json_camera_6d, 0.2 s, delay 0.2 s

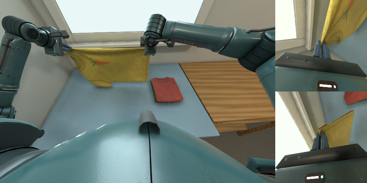R 56 -240 508, -1 -15 99, 0 99 15, 5. L -381 -238 508, -1 -16 99, -1 99 16, 5. Base. Head 5 52. Camera 564, 0 -62 -79
{"right": {"position": [0.056, -0.240, 0.508], "rotation": [1.000, -0.001, 0.010, 0.000, 0.988, 0.153], "gripper": 0.005}, "left": {"position": [-0.381, -0.238, 0.508], "rotation": [1.000, 0.005, 0.011, -0.007, 0.987, 0.162], "gripper": 0.005}, "base": [0.000, 0.000, 0.000], "head": [0.088, 0.907]}

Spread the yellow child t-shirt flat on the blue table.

{"right": {"position": [0.056, -0.240, 0.511], "rotation": [1.000, -0.004, 0.013, 0.002, 0.988, 0.154], "gripper": 0.007}, "left": {"position": [-0.382, -0.237, 0.509], "rotation": [1.000, 0.001, 0.014, -0.004, 0.987, 0.162], "gripper": 0.007}, "base": [0.000, 0.000, 0.000], "head": [0.089, 0.906]}
